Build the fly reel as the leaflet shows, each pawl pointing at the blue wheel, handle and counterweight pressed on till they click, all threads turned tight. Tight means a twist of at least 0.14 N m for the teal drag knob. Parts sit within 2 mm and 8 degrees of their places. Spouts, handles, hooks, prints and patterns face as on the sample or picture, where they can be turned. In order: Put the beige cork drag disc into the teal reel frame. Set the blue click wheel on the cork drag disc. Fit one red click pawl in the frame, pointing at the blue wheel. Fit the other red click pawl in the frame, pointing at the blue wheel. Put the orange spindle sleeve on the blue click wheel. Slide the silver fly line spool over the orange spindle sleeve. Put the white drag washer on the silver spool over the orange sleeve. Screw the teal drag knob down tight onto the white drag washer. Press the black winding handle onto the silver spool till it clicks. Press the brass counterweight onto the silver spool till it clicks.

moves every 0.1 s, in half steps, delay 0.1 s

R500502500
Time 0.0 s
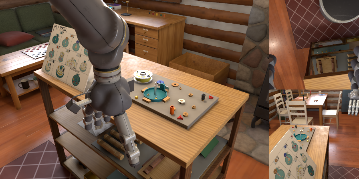C531 R489604360500600500442500581152t500408676i530590678m500590678r470590678e419467370

B504500497
B515500489
B530499479
B543499470
B552498464
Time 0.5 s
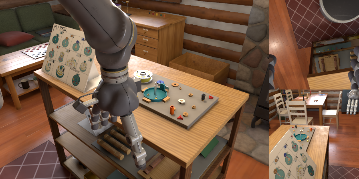C531 R495604359501600500446500584152t500408676i530590678m500590678r470590678e425467372

B557498460
R499502498 B558498460
B554498463
B546498467
R499502498 B535499476
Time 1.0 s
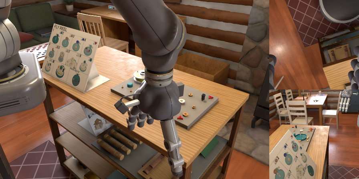C531 R520604355500600500460500592152t500408676i530590678m500590678r470590678e454467379

B522500486
R498500501
hold
hold
hold
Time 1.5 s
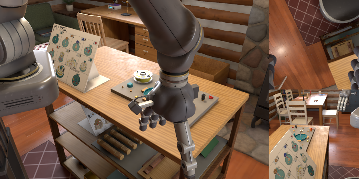C531 R523604354500600500462500592152t500408676i530590678m500590678r470590678e459467380

hold
hold
R498502499
hold
hold
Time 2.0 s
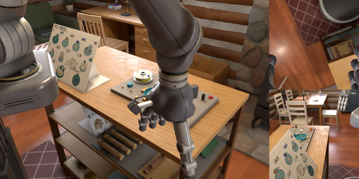C531 R524604354500600500462500592152t500408676i530590678m500590678r470590678e458467380

R500504500
R500512500e495508503
R500528500e493524502
R500544500e495536503
R500554500e500542500
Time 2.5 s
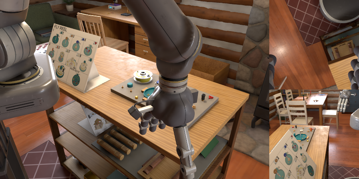C531 R524608354500600500462500592152t500408676i530590678m500590678r470590678e459469380

R500554500e500542500
R500548500e496538501
R499540502e493536504
R498540501e493536504
R500540500e493536504
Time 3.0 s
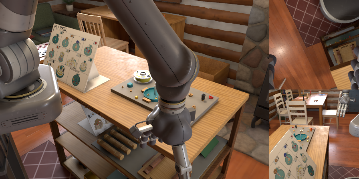C531 R524621354500600500462500592152t500408676i530590678m500590678r470590678e459482379

R500532500e488534505
R500518500e486520507
hold
hold
hold
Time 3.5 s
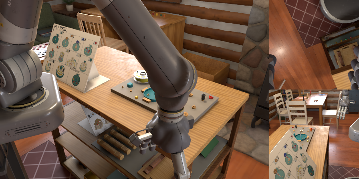C531 R524626354500600500462500592152t500408676i530590678m500590678r470590678e458489380

hold
hold
Ri500504499r500504499
Ri500514494r500514494
Ri500522488r500522488
Ri500521488r500521488
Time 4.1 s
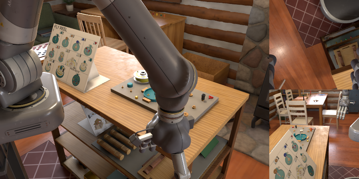C531 R524626354500600500462500592152t500408676i530598675m500590678r470598675e458489380

Ri500516489r500516489
Ri500513490r500513490
Ri500505495r500505495
Ri500506495r500506495
Rt500502500i500507493m500499500r500507494
R499500510t500510500m500490500
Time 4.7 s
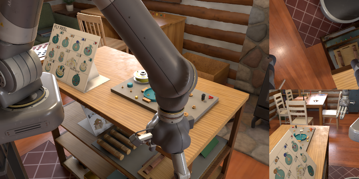C531 R524626354500600500462500592152t500407676i530618663m500590678r470618663e458489380

R498498522500498500500t500512500m500488500
R499494543500496500500t500511499m500489499r500503497
R499490560500496500500t500509499m500490499
R498488576500494500500t500507500m500489500
R497486588500494500500t500507500m500488500
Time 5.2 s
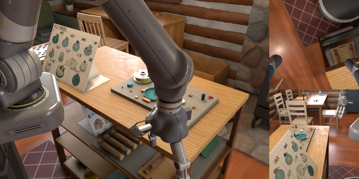C531 R524625363500600500460500592131t500421676i530619662m500575678r470623659e456487384

R497484590500494500500t500507500m500488500
R496484592500492500500t500507500m500488500
R498484593500492500500t500507500m500495500
R498486593501494502500t500508500m500495500
R496486592501494502500t500509500m500497500
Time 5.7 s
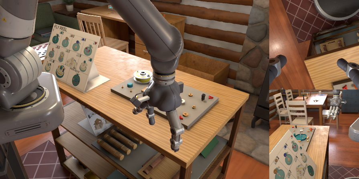C531 R523620388501600499454501589105t500430676i530619662m500559678r470621660e451484393

R498484593500492500500t500509500
R496484592500492500500t500503500i500505496m500490500r500502498
R498484593502492501500t500498500i500506495m500499500r500503497
R499486591502494501500t500502500
R498486593502494501500t500504499
